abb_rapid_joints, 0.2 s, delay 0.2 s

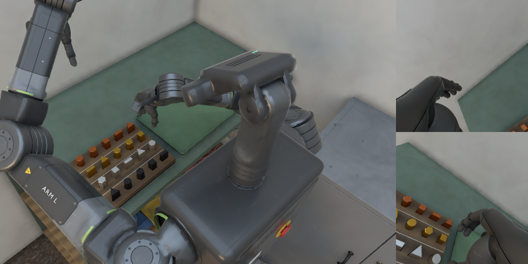R joints 53 32 -52 122 31 -105 63, 447 -118 185, 0 0 -100, 100 -6 0, 52, tips 15 13 124, 24 80 126, 6 80 125, -10 41 66, -22 40 59. L joints 97 10 -52 73 50 -107 46, 565 50 454, 0 0 -100, -100 0 0, 96, tips 15 12 123, 21 -106 124, 4 -106 125, -13 -107 122, -28 -104 102. Torso joints 369. Base. Camera -172 323 992, 44 -49 -75, -69 -72 7
T_ROB_R: MoveAbsJ [52.6,31.6,-52.2,121.5,31.0,-104.8,62.9], vmax, fine, tool0;
T_ROB_R: g_MoveTo 51.7;
T_ROB_R: Set_thumb [14.7,13.5,124.2];
T_ROB_R: Set_index [23.5,80.3,125.5];
T_ROB_R: Set_middle [6.5,80.0,125.1];
T_ROB_R: Set_ring [-9.7,40.5,65.9];
T_ROB_R: Set_little [-21.9,39.9,58.7];
T_ROB_L: MoveAbsJ [96.6,10.2,-51.6,72.8,49.9,-107.1,45.8], vmax, fine, tool0;
T_ROB_L: g_MoveTo 96.0;
T_ROB_L: Set_thumb [15.1,12.0,123.1];
T_ROB_L: Set_index [21.1,-105.7,124.2];
T_ROB_L: Set_middle [4.0,-106.2,125.3];
T_ROB_L: Set_ring [-12.5,-106.9,121.5];
T_ROB_L: Set_little [-28.1,-104.4,102.2];
Set_torso [369.1];
Set_base [0.0,0.0,0.0];

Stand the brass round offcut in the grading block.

T_ROB_R: MoveAbsJ [50.6,45.0,-44.1,129.5,43.1,-99.3,54.8], vmax, fine, tool0;
T_ROB_R: g_MoveTo 51.5;
T_ROB_R: Set_thumb [14.9,14.2,124.2];
T_ROB_R: Set_index [23.5,79.9,125.5];
T_ROB_R: Set_middle [6.4,79.5,125.1];
T_ROB_R: Set_ring [-9.7,40.1,65.9];
T_ROB_R: Set_little [-20.9,38.9,59.6];
T_ROB_L: MoveAbsJ [96.6,10.2,-51.6,72.7,49.9,-107.0,45.8], vmax, fine, tool0;
Set_base [-0.2,0.0,0.0];
